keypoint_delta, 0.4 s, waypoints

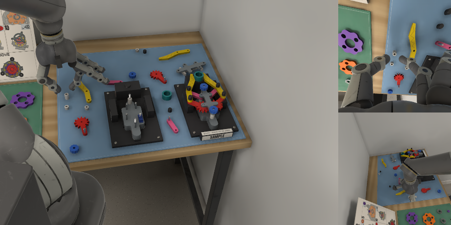R -285 798 890, 3 100 1, 95 -3 32, 23, tips 0 -24 176, 30 123 158, 0 22 178, -30 125 157. Base. Camera 1658, 4 71 70, 100 -5 0

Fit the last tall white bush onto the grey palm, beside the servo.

R502531502496500498505500500t500500500i500502499m500500500r500500500
